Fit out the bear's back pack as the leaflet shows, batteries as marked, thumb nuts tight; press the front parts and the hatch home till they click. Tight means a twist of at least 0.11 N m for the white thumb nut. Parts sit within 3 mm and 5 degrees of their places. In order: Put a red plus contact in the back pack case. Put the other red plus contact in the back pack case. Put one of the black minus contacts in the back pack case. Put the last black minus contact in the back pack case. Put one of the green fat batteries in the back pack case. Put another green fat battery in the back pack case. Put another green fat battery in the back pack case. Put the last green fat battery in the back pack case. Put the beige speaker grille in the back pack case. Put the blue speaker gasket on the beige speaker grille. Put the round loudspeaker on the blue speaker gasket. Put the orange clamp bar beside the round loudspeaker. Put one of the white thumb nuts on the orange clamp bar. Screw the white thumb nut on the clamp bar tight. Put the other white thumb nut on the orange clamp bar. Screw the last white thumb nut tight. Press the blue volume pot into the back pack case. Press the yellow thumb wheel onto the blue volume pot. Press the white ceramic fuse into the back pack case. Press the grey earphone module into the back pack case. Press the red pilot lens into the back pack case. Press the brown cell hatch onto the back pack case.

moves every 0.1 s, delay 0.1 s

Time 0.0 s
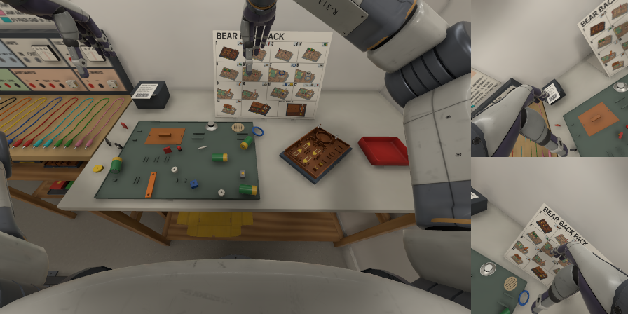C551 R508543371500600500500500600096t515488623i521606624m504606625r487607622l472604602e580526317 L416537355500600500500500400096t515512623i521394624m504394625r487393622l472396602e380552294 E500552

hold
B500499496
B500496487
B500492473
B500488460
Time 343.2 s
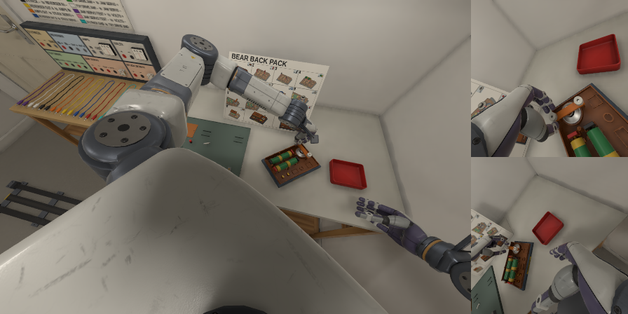C560 R595620278426541553566560546096t515488623i521606624m504606625r487607622l472604602e614569159 L571638352500600499413500451024t515473624i524434625m507433625r490460566l478461559e473560364 E547560

L501501500500452501500e533516491
L500501500500448501500
L501500500500445501500
L500501499500445501500e542517482
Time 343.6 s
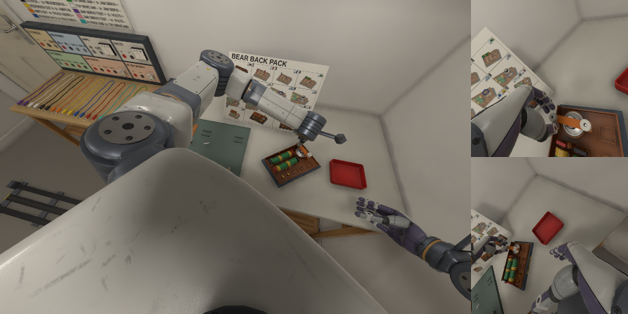C560 R595620278426541553566560546096t515488623i521606624m504606625r487607622l472604602e614569159 L571638352501600499464500407024t515473624i524434625m507433625r490460566l478461559e484567361 E547560

L500501499500448501500
L500500500500455501500
L499501499500472502500
hold
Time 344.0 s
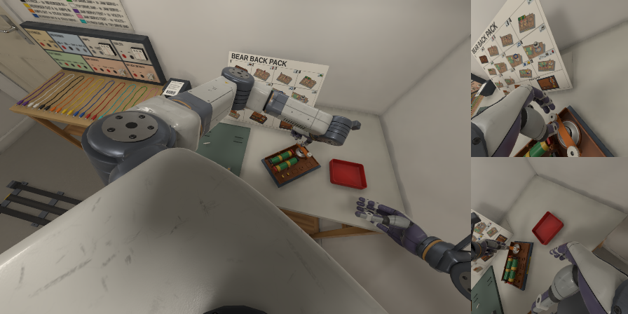C560 R595619278426541553566560546096t515488623i521606624m504606625r487607622l472604602e614569159 L571638352501600500531499405024t515473624i524434625m507433625r490460566l478461559e499574353 E547560

hold
hold
hold
L501501500t500495500i500504500m500505500
L501503500
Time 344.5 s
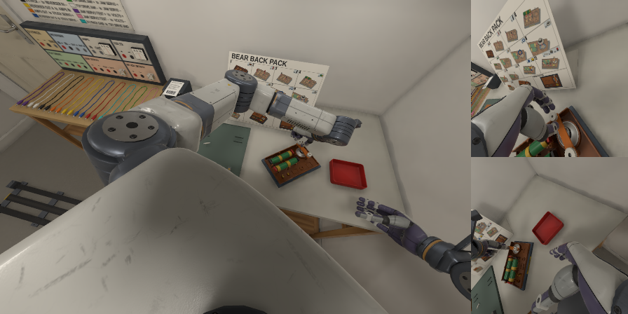C560 R595619278426541553566560546096t515488623i521606624m504606625r487607622l472604602e614569159 L571638352500600500535500406024t515473624i524434625m507433625r490460566l478461559e502575352 E547560

L500502500500501500500t500495500i500504500m500505500
L500501500t500496500i500504500m500505500
L500500500500502499500t500496500i500504500m500505500
L500500500500503500500t500501500i500505500m500501500
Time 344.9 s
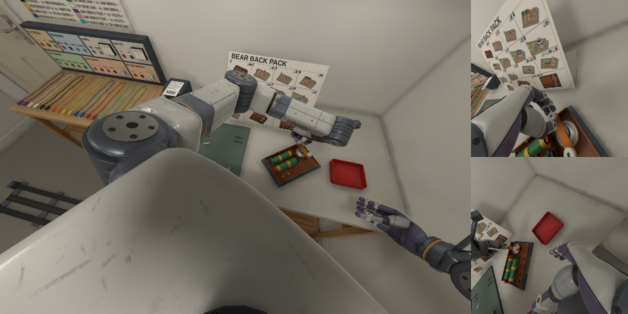C560 R595619278426541553566560546096t515488623i521606624m504606625r487607622l472604602e614569159 L571639352500600500534500406014t515468625i524439625m507439626r490460566l478461559e502575352 E547560

L500500500500508500500i500505500
L500500500500517500500t500495499i500501500m499504499e490492508
L500500500500533500500t500487496i499502498m499507497r500500498l501500499
L500500500500547500500t501485496i499504498m500507497r500500497l501500497e467483519
